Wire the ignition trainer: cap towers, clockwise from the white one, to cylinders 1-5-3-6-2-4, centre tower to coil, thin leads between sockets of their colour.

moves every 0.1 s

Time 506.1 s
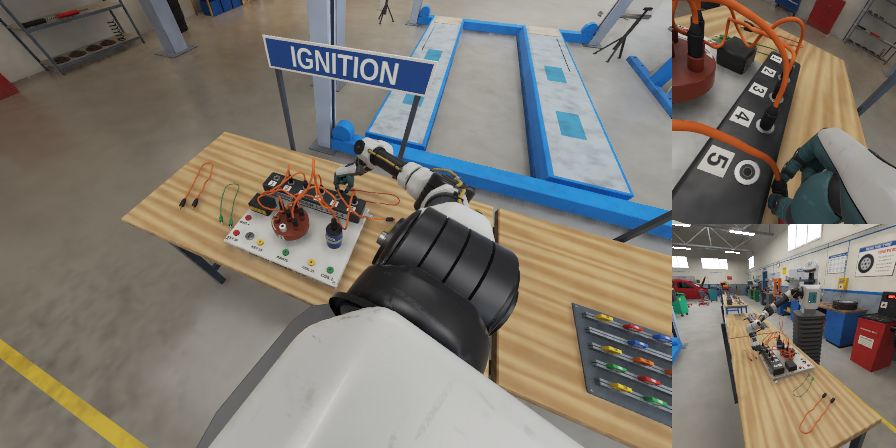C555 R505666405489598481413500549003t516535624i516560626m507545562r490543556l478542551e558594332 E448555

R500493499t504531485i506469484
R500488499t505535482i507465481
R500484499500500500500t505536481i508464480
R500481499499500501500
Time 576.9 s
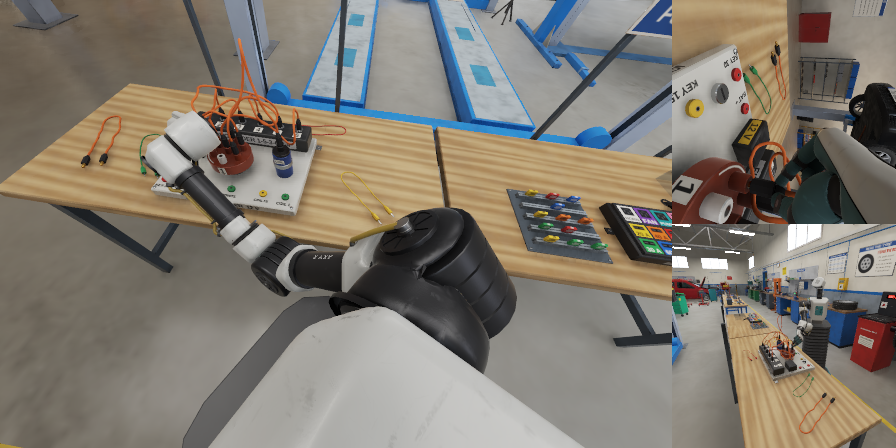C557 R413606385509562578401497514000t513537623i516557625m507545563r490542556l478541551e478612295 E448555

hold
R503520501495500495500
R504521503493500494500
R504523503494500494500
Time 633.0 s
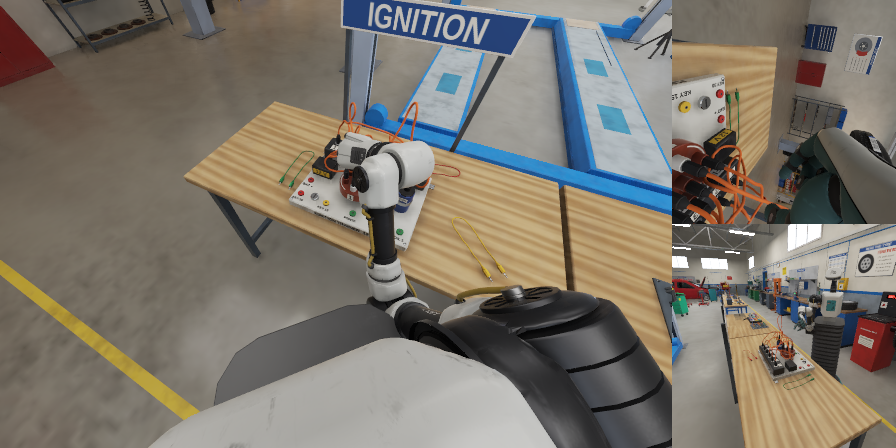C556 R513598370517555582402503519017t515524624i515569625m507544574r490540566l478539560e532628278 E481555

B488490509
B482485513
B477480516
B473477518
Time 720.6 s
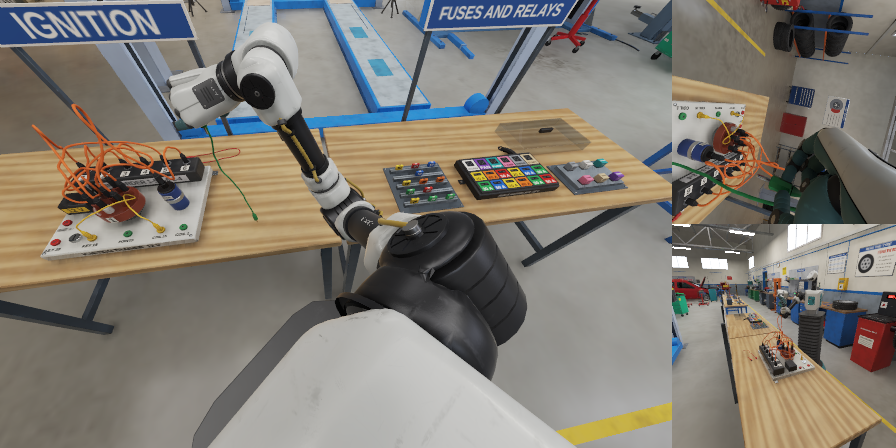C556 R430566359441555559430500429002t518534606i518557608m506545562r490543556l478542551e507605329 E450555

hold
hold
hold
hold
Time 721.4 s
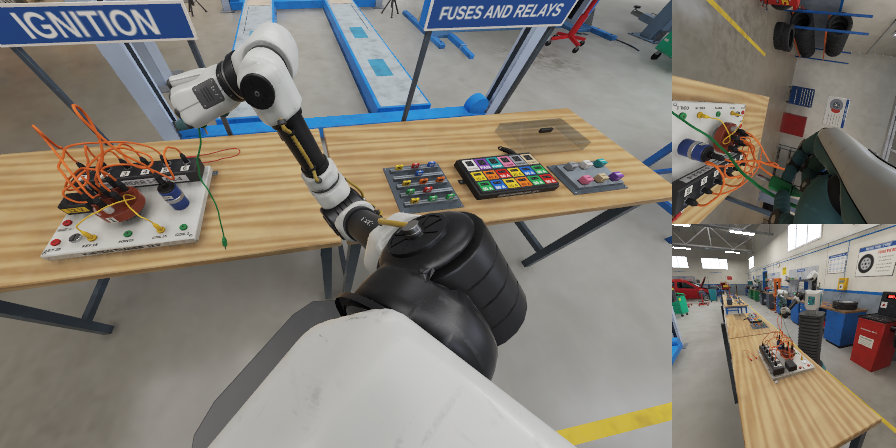C556 R430566359441555559430500429002t518534606i518557608m506545562r490543556l478542551e507605329 E450555

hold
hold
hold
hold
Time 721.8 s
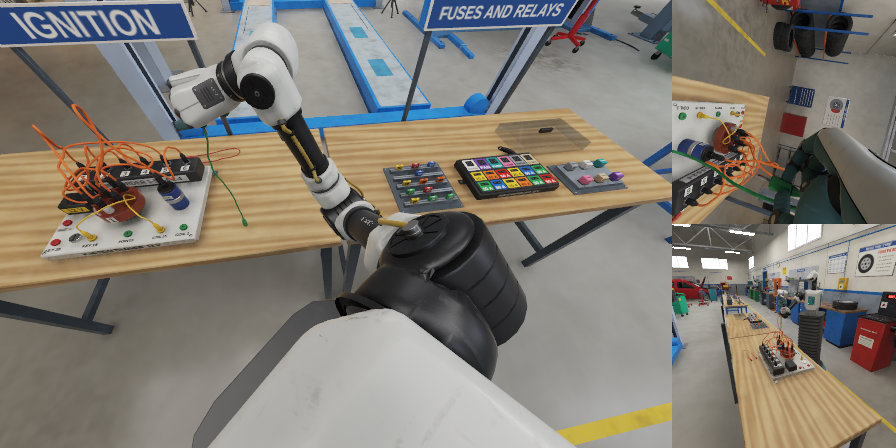C556 R430566359441555559430500429002t518534606i518557608m506545562r490543556l478542551e507605329 E450555

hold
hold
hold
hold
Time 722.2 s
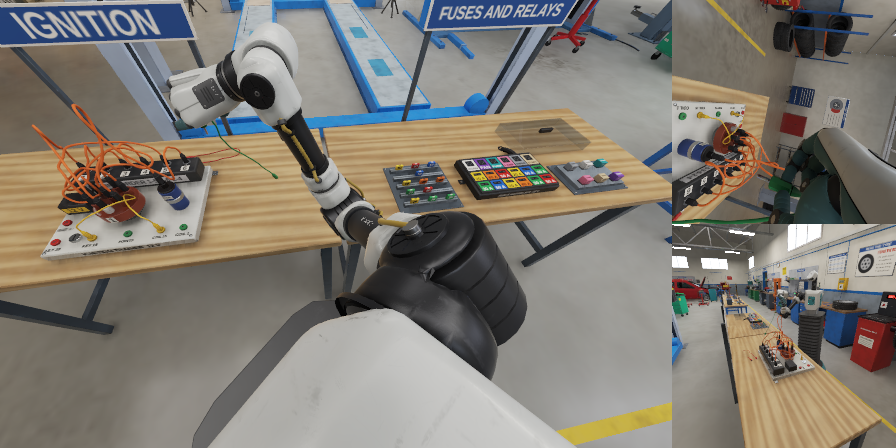C556 R430566359441555559430500429002t518534606i518557608m506545562r490543556l478542551e507605329 E450555

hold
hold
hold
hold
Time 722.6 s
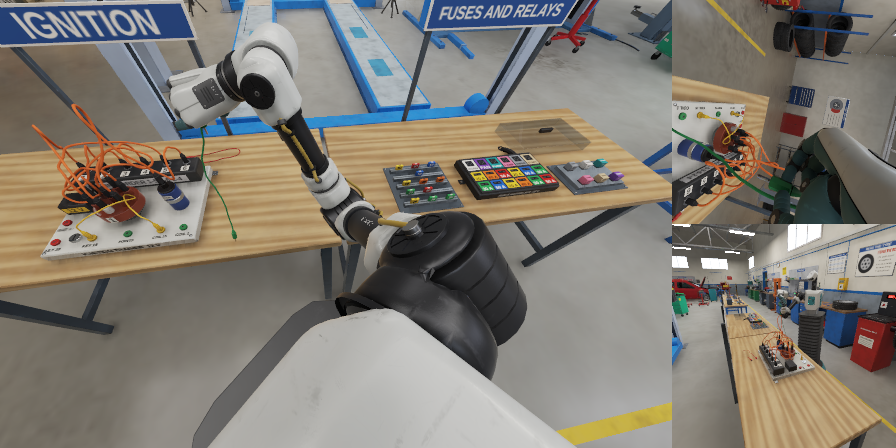C556 R430566359441555559430500429002t518534606i518557608m506545562r490543556l478542551e507605329 E450555

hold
R500504500
R499511501
R499513502
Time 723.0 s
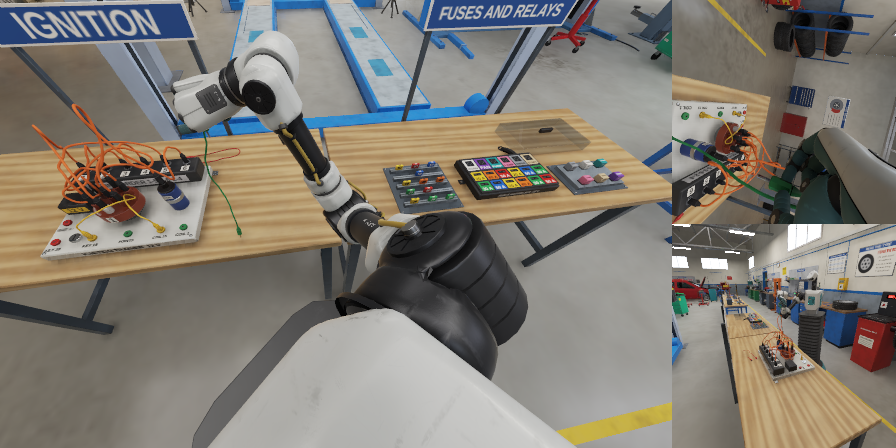C556 R430568359441555559430500429002t518534606i518557608m506545562r490543556l478542551e509606328 E450555

R499512502
R499511501
R499510500
R499508500
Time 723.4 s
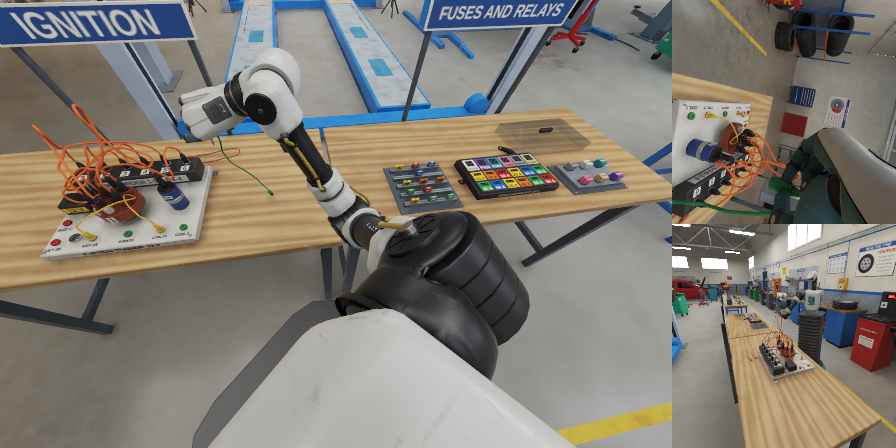C556 R429574361441555559430500429002t518534606i518557608m506545562r490543556l478542551e511609326 E450555

R499507501
R499507501
R499507500
R499508500
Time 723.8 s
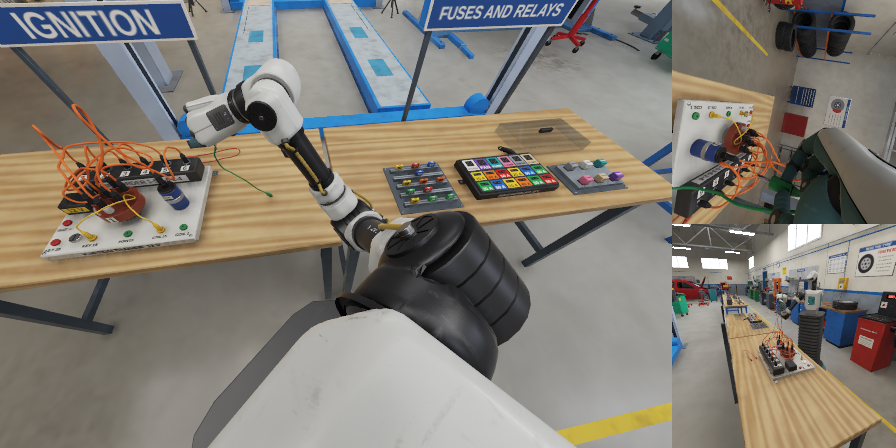C556 R429578362441555559430500429002t518534606i518557608m506545562r490543556l478542551e513611325 E450555

R499507500t500504498i501494497
R499507500
R500507500
R500504500
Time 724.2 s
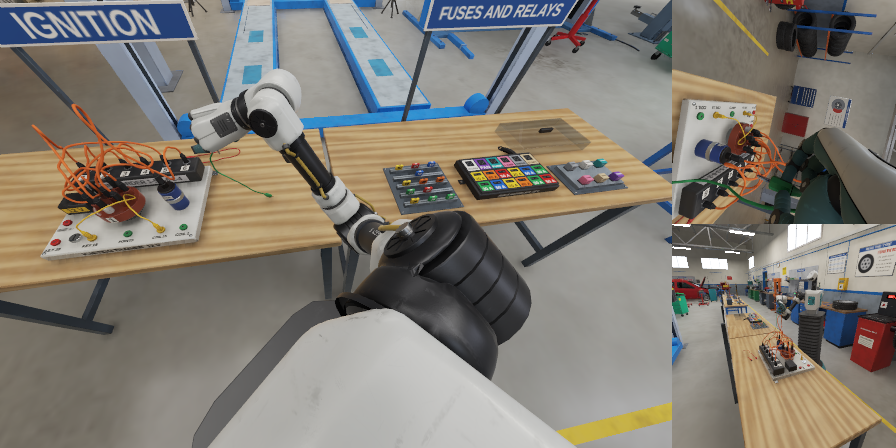C556 R429582362441555559430500429002t517534606i518557608m506545562r490543556l478542551e515612323 E450555

hold
hold
hold
E508500
E530500
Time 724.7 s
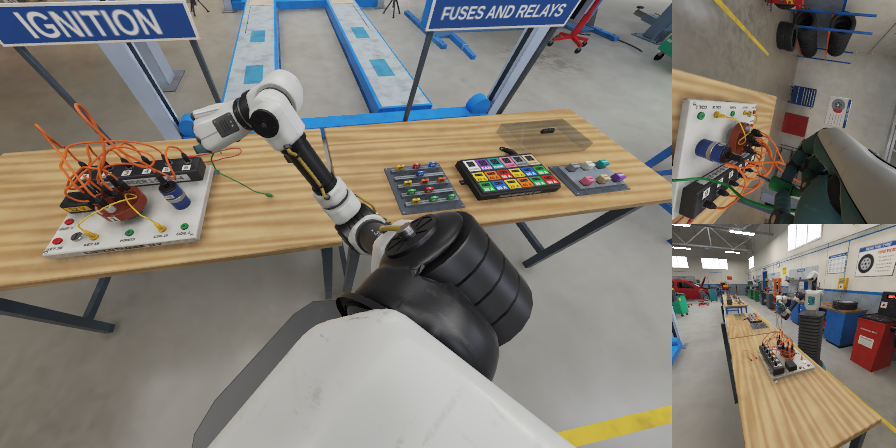C556 R430582363441555559429500429002t517534606i518557608m506545562r490543556l478542551e516612323 E450555

E563500
E596500
E620500
E630500
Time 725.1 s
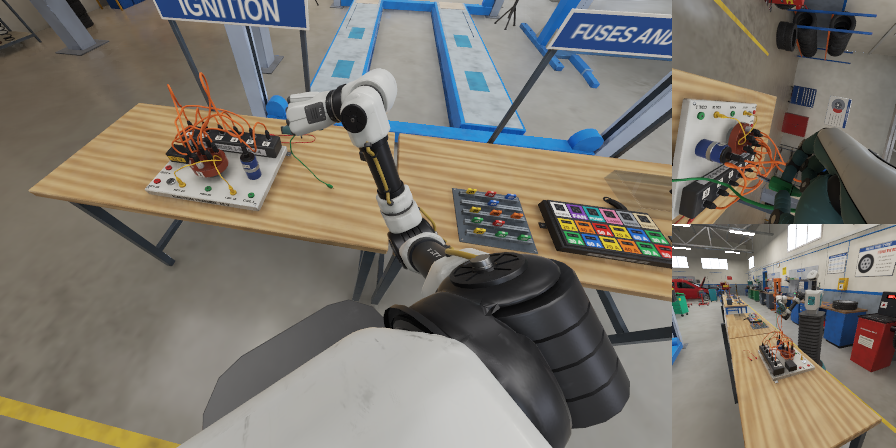C556 R487582380469555578407500463002t517534606i518557608m506545562r490543556l478542551e550612309 E474555

E623500
E600500
E565500
hold
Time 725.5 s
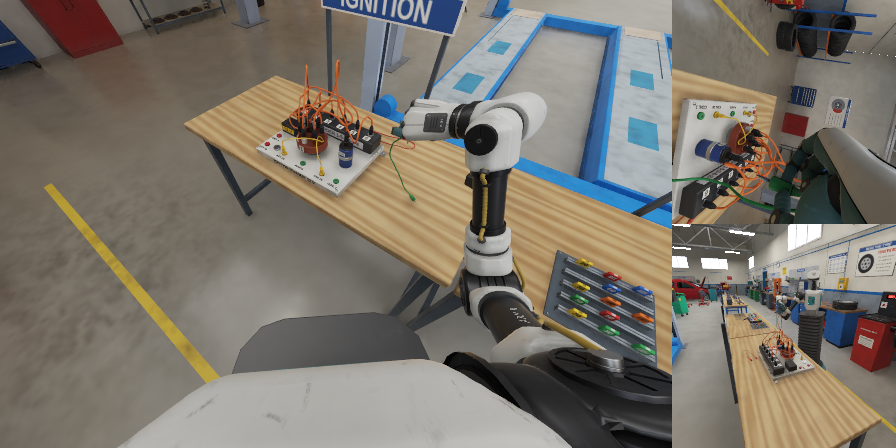C556 R546582373503555584400500503002t517534606i518557608m506545562r490543556l478542551e576612283 E497555

hold
hold
hold
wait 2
R495503501
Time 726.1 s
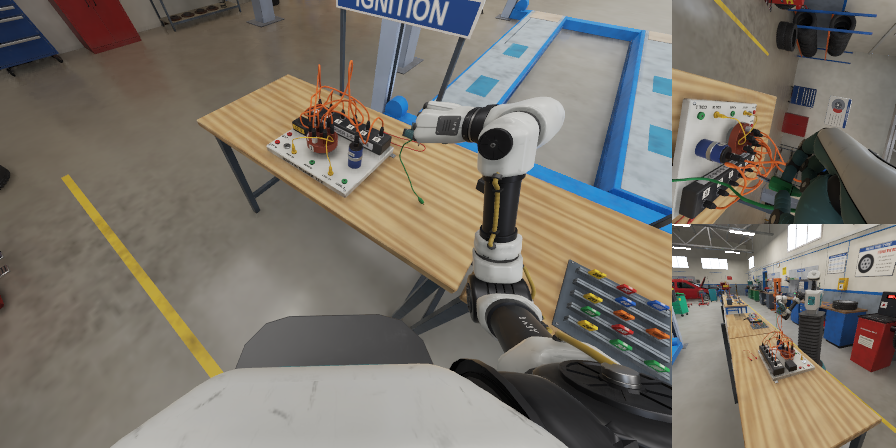C556 R550582372505555583400500506002t517534606i518557608m506545562r490543556l478542551e578612281 E499555

R492509503501499500500
R488515505501498500500
R486519507501498500500
R481526511501498500500
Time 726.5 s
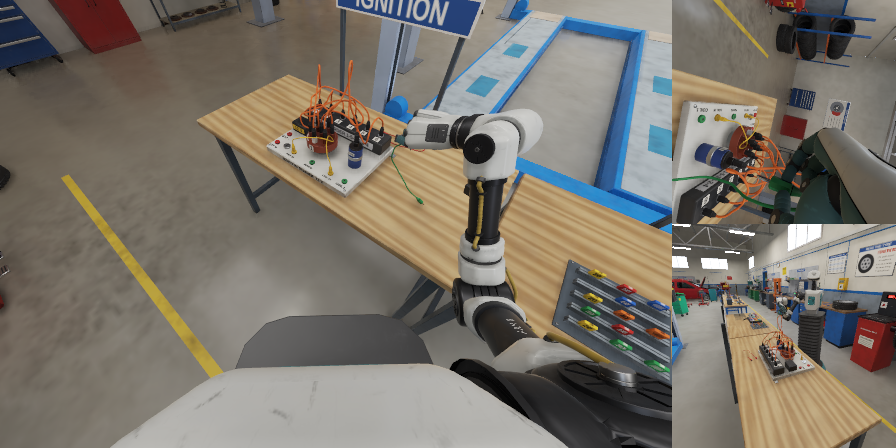C556 R546588375503554584400500504002t517534606i518557608m506545562r490543556l478542551e570616281 E499555

R477533514502497499500
R472538517502496499500
R470541520502496500500
R468540523503496500500t501505497i502493496
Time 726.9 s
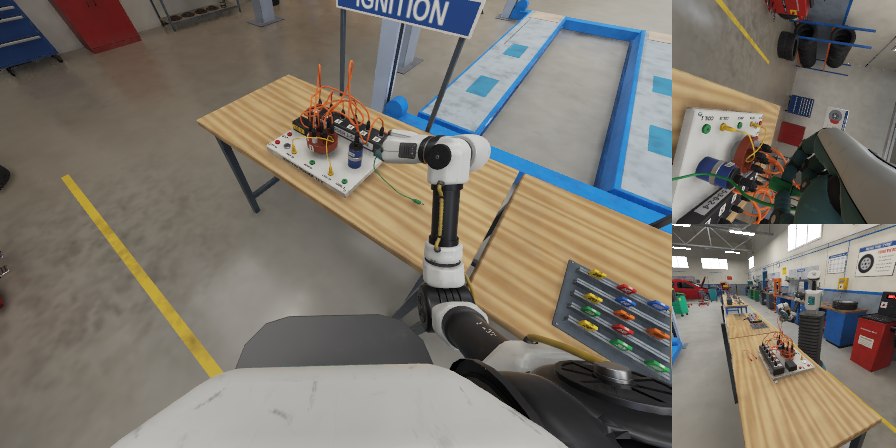C556 R537602381499552585400500499002t517534606i518557608m506545562r490543556l478542551e553621279 E499555

R467538524503496500500t501506497i502492496
R466537525503496500500t501508496i502490495
R466535527503496500500t501509496i501489494
R466534529502496500500t501510495i501488493
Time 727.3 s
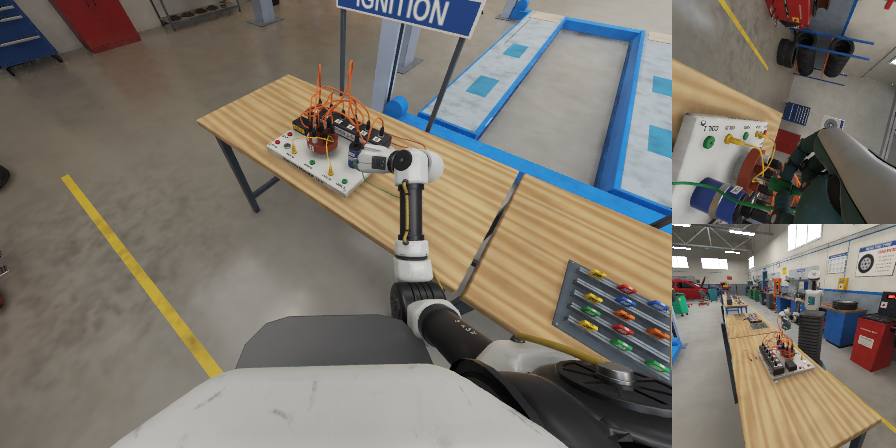C556 R521622394493548587400500492002t517534606i519557608m506545562r490543556l478542551e540620281 E499555

R467533529502497500500t502512494i503487492
R471532527
R476529524
R485526515500500500500
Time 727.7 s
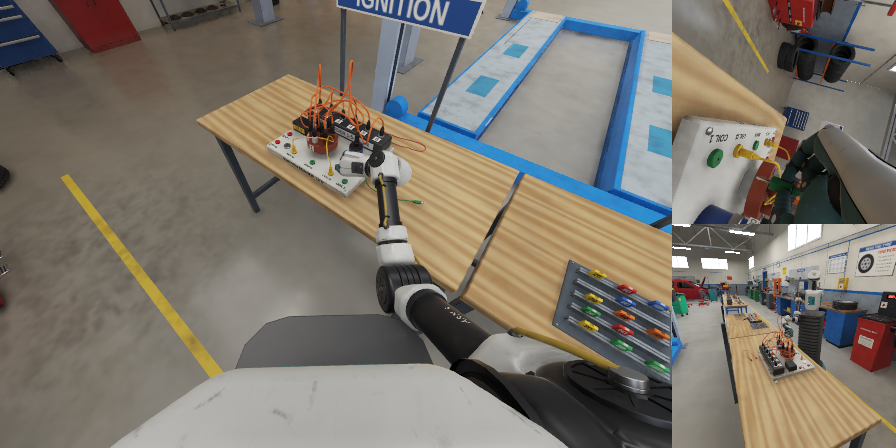C556 R508636406491547588401500490001t517534606i518557608m506545562r490543556l478542551e533614289 E499555

R493523507
R498518502
R500513500t502508496i502491495
R500507499t501504498i501494497
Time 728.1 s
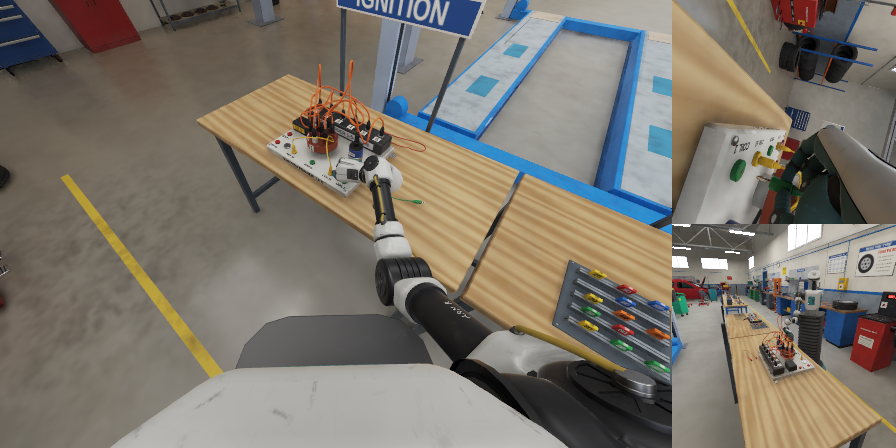C556 R506645408491547588401500490002t517534606i518557608m506545562r490543556l478542551e534613291 E499555

hold
hold
hold
hold
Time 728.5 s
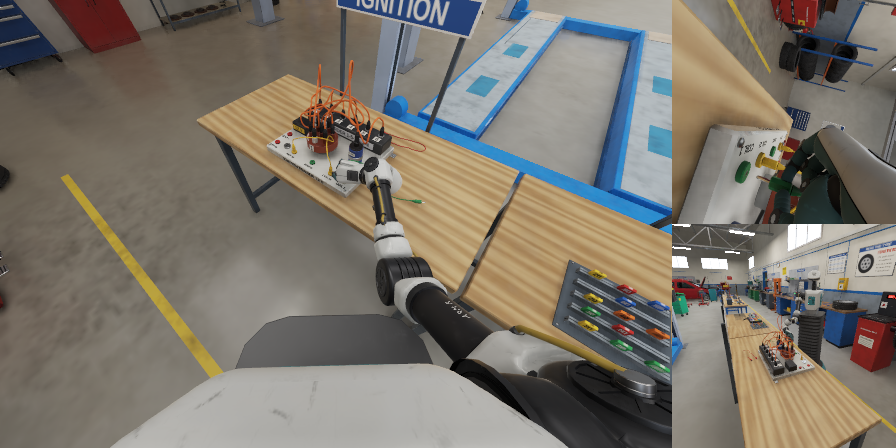C556 R507646408491547588401500490002t518534606i518557608m506545562r490543556l478542551e534613291 E499555

R500498499
hold
R500498499
hold
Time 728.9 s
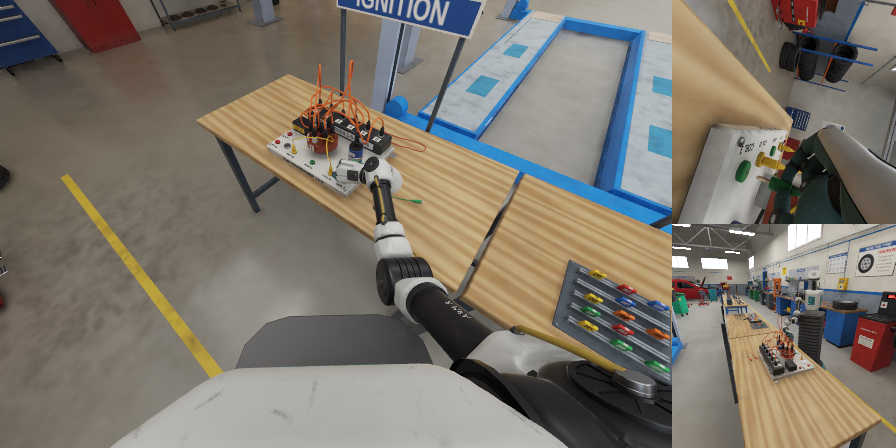C556 R507646408491547588401500490002t518534606i518557608m506545562r490543556l478542551e534613291 E499555

hold
hold
R499502498
R499506497
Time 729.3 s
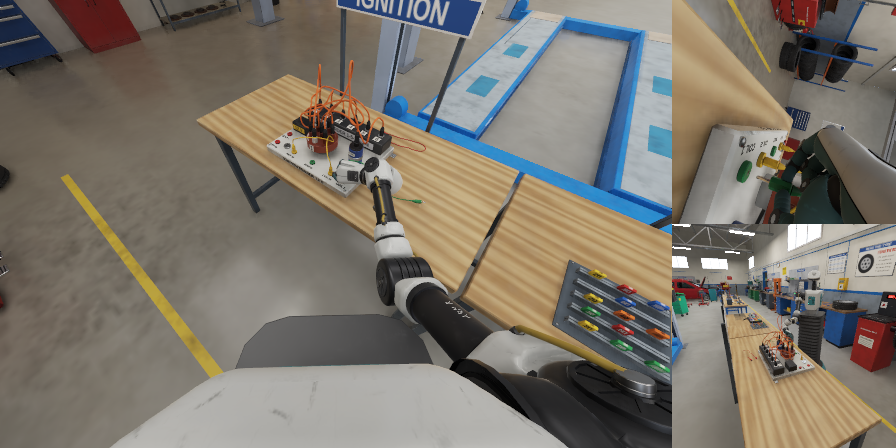C556 R507647408491547588401500490002t518534606i518557608m506545562r490543556l478542551e534613291 E499555

R499507497
R499505499
R499503500
R499501499
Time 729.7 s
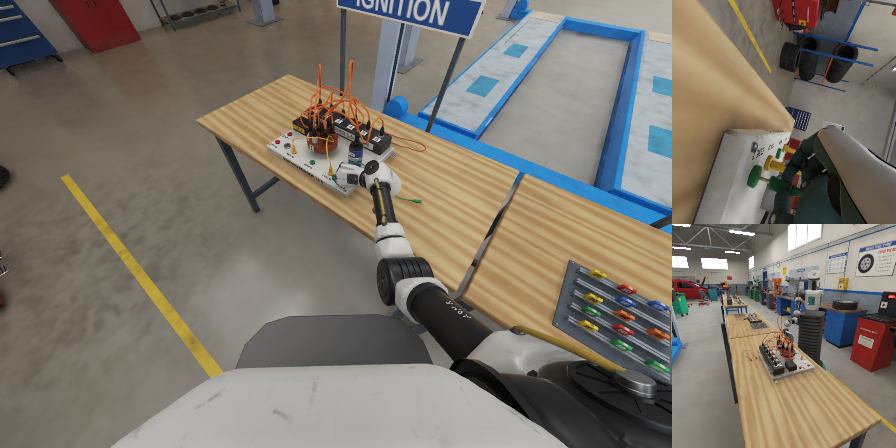C556 R507650408491547588401500490002t518534606i518557608m506545562r490543556l478542551e534613291 E499555

R499501499
R499501499
hold
Ri502493496
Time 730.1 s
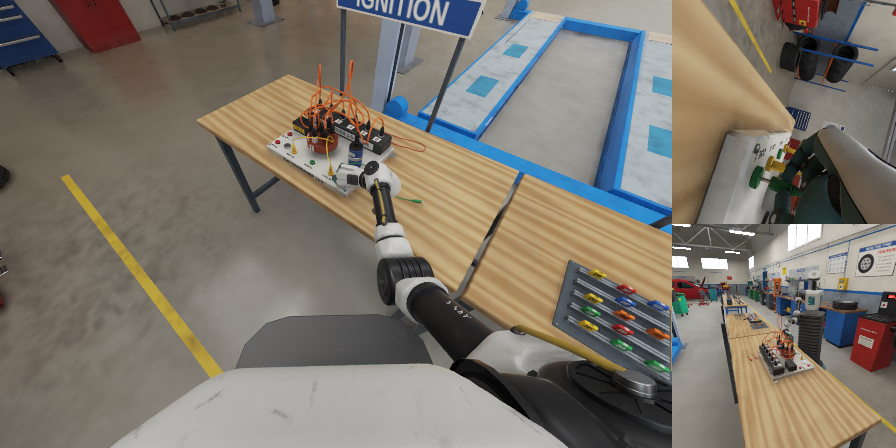C556 R507650408491547588401500490002t517534606i518557608m506545562r490543556l478542551e534613291 E499555

Rt501506498i502491495
Rt501507497i502490494
Rt502512494i502486491m500500501r500500501
R501501498t504521487i505479483m500500502r500499501l500499501
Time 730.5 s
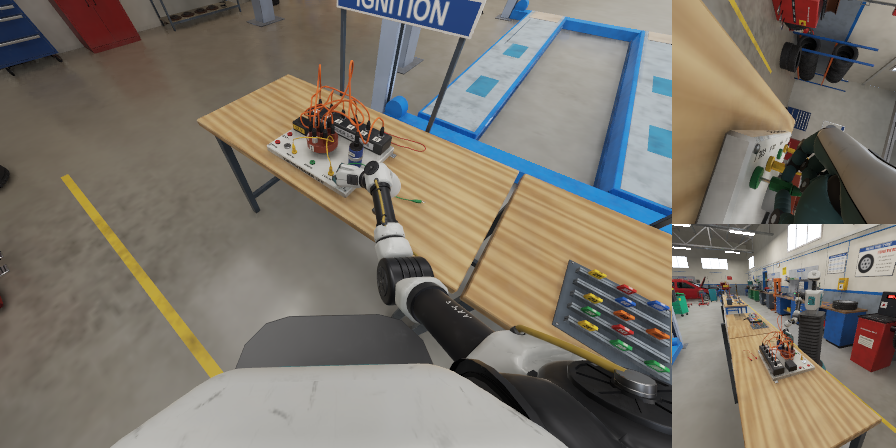C556 R507650408491547588401500490002t517534606i519557608m506545563r490543556l478542551e534613291 E499555

R501503498t505530477i507472473
R502505498i507471472m501500500
R502506498t505532476i508470472m500500499l501500500
R502508498t506530477i509469471r500501499
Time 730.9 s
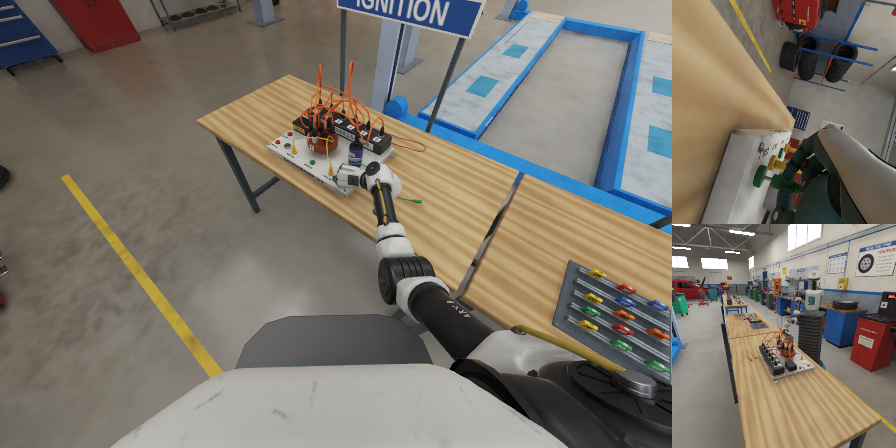C556 R508651408491547588401500490000t516538605i518559608m507545563r490542557l478541552e535613291 E499555

R502510497
R501508497i509467470l500501499
R501509496
R501509496t507526478i509466470
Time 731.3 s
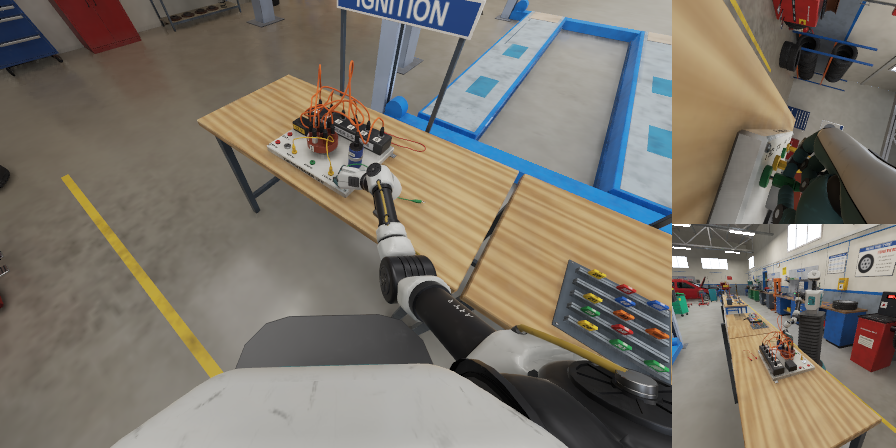C556 R508652408491546588401500490000t516540605i518561608m506545563r490543556l478542551e536612292 E499555

hold
hold
hold
hold
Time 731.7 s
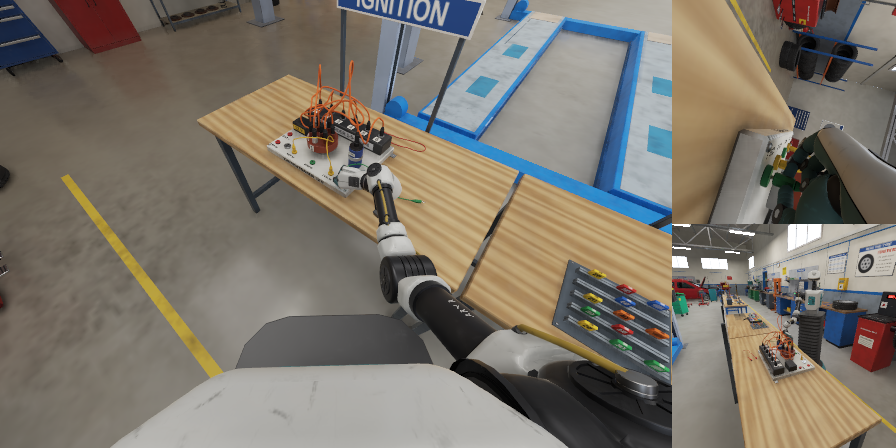C556 R508653408491546588400499490000t516540605i518561608m506545563r490543556l478542551e536612292 E499555

hold
hold
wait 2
R501507495
R502508495t506525480
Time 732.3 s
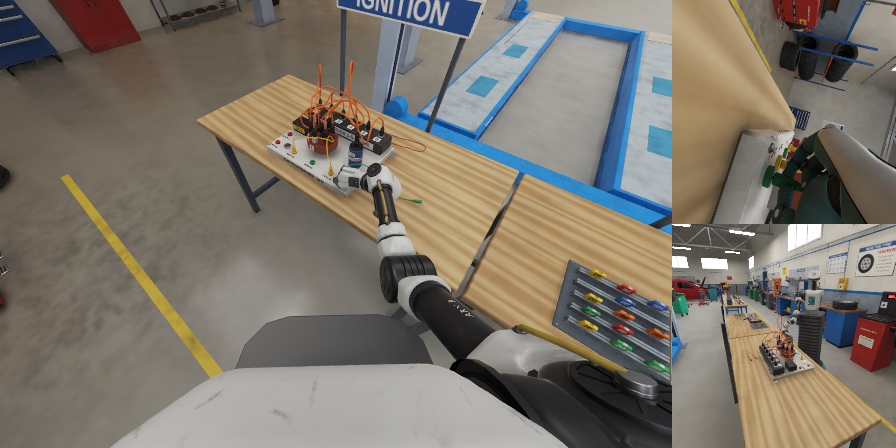C556 R508653408491546588400500490000t516540605i518561608m506545563r490543556l478542551e536612292 E499555

R503510495
R503512495
R504513495
R504514495t507526477i509466473
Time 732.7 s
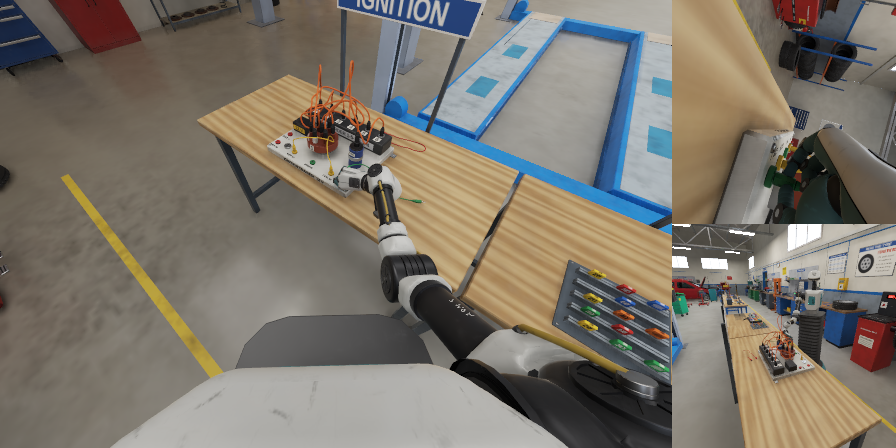C556 R509654409491546588400499490000t516540604i518562608m506545563r490543556l478542551e537612293 E499555

R504514495
R504514495
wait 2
R503514494
R502515494
R503516494
R503516494
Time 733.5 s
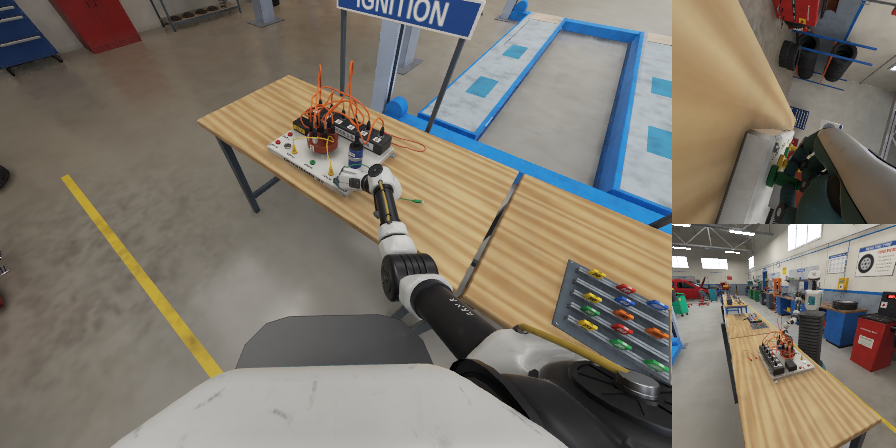C556 R509654409491546588400499490000t515542603i518563608m506545563r490543556l478542551e537612293 E499555

hold
R503516494
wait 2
R503516494
R503517494
R504519494
R504520494
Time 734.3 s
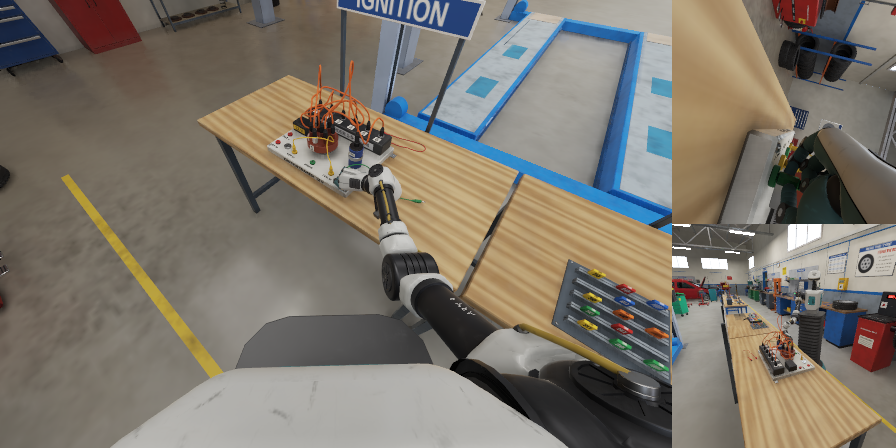C556 R509655409491546588400499490000t514542603i518563608m506545563r490543556l478542551e537612294 E499555

hold
hold
R502507496t508524481i508466475
R500499498t507517487i507471481m500499502r500499502l500499501
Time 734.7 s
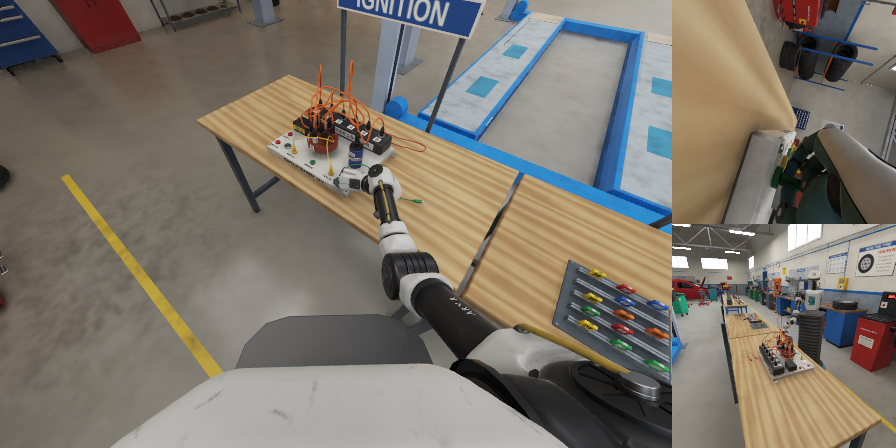C556 R509655409491547588400499490000t515542604i518563608m506545563r490543556l478542551e537611293 E499555

R500497499t504500498i502488494m500500506r500499503l501498505
R500496498t502488504i500501500m500499510r500497508l501498506
R500494498t502486504i500505500m500499509r500498506l501498507
R500492499t501486505i499506500
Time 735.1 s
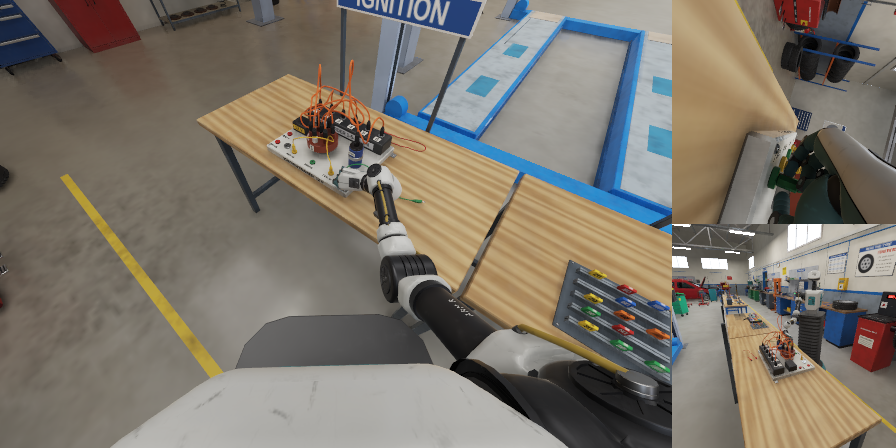C556 R509654408491547588401500490010t517530607i518565608m506543573r490540563l479539558e536612292 E499555

R498490500t500494500m500500503r500500502
R497490500t500500499i500501500m500501502r500500502l500500501
R496491500i500499500m500501502r500500502l500500501
R496492499m500500501r500500502
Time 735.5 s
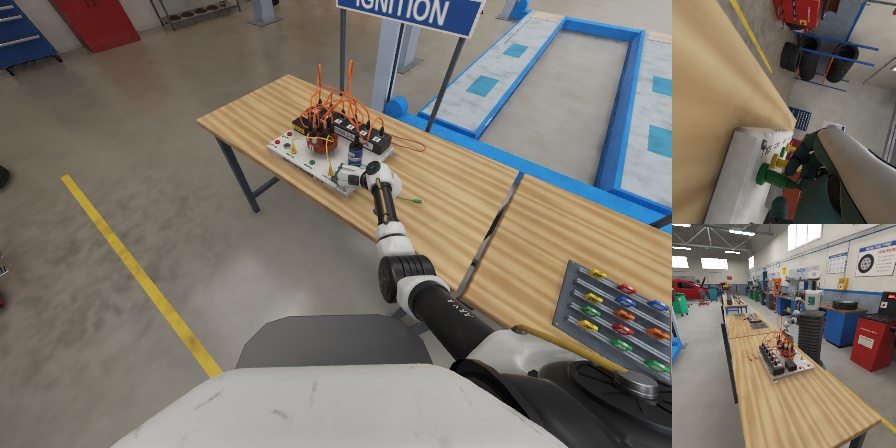C556 R508651408491547588401500490013t518527607i517567608m506544575r490540565l479539559e535612292 E499555

R496491499
R497491499
Rm500500499
hold
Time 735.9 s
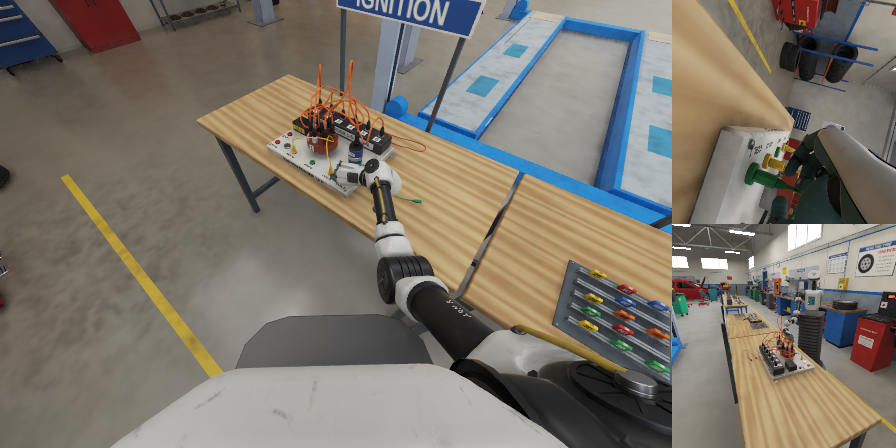C556 R507649408491547588401500490012t518528607i517566608m506543574r490540566l479539560e534612291 E499555

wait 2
Rt500505500i501495500
R499498499
Ri501495500
Ri500495500
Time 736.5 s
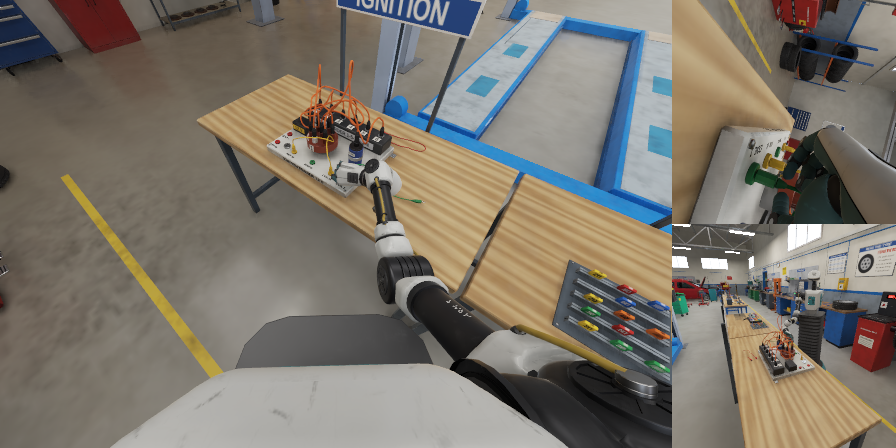C556 R507649408491547588401500490006t518532607i518562608m506543574r490540566l479539560e534612291 E499555

Ri500495500
Rt500501500i500495500
Rt500503500i501495500
Rt500504500i501495500
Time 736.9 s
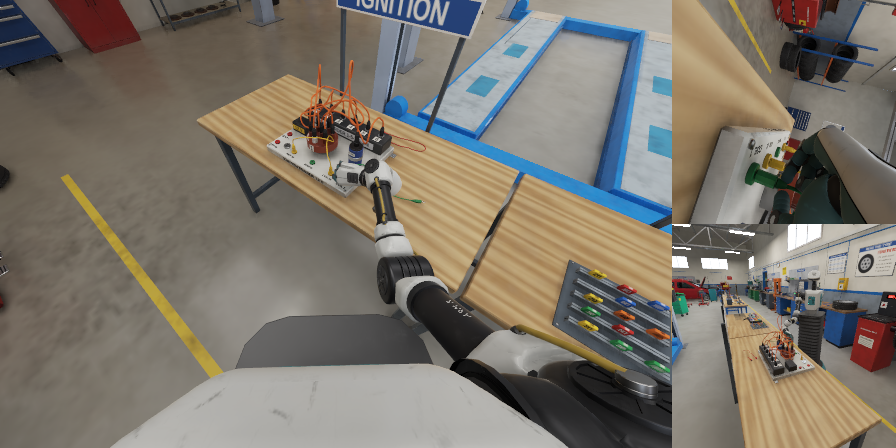C556 R507649408491547588401500490001t518534607i518557608m506543574r490540566l479539560e534612291 E499555

Ri500500499
Rt500501499i500501499
Rt501504497i501494497m500500499r500500499l500500499
Rt501509494i502488494m500500497r500500497l501500497
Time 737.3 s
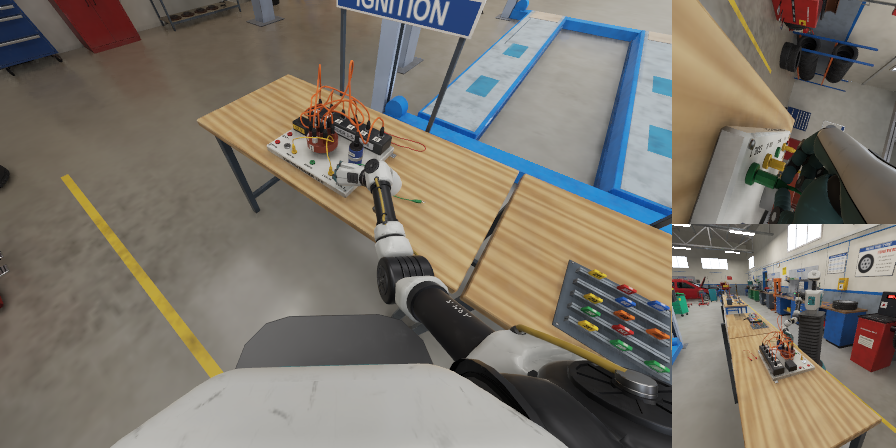C556 R507649408491547588401500490000t518536607i519556608m506543574r490540566l479539560e534612291 E499555

Rt502513492i503484491
Rt501514492m500500497r500500497
Rt501514492i501485491m500500497r500500497l501500497
Rm500500497
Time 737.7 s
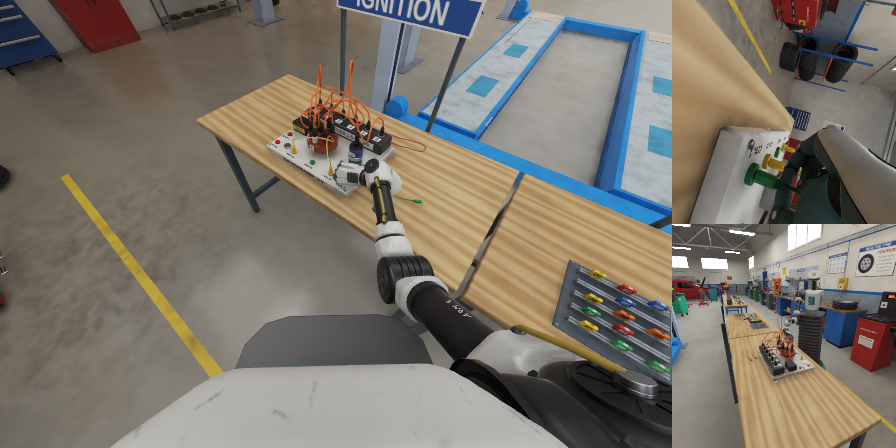C556 R507649408491547588401500490000t518537606i519553607m506543570r490540562l479539556e534612291 E499555

Rm500500497r500500497
Rm500500497r500500497l500500498
hold
Rt502515491i503485490m500500497r499501497l500501498
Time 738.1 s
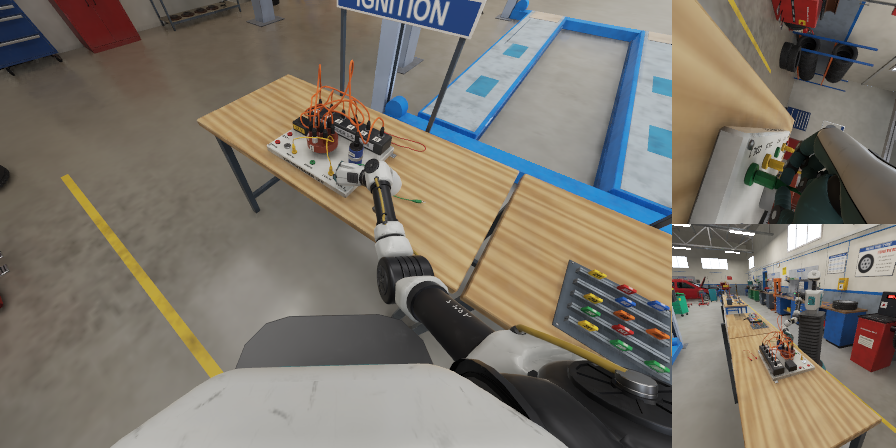C556 R507649408491547588401500490000t518537606i520553608m506544567r491540559l479539554e534612291 E499555

hold
hold
R500500499t502517490i504484489m500501498r500501499l500501499
R500502499t502517489i504483488
